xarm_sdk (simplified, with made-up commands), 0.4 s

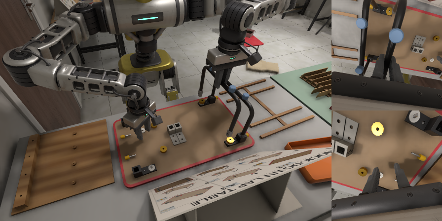R 405 -102 66, 0 0 -100, 66 -75 0, 34. L 396 175 217, 0 0 -100, 6 -100 0, 13. Base. Camera 813 -124 591, -67 17 -72, 27 96 -2
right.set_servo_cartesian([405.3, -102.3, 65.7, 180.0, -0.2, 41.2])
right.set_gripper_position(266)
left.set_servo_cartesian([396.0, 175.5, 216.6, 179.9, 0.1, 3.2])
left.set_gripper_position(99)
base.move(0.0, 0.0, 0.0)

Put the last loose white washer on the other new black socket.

right.set_servo_cartesian([367.9, -103.1, 66.1, 180.2, -0.1, 81.9])
left.set_servo_cartesian([396.0, 175.4, 217.4, 179.9, 0.0, 3.2])
left.set_gripper_position(0)
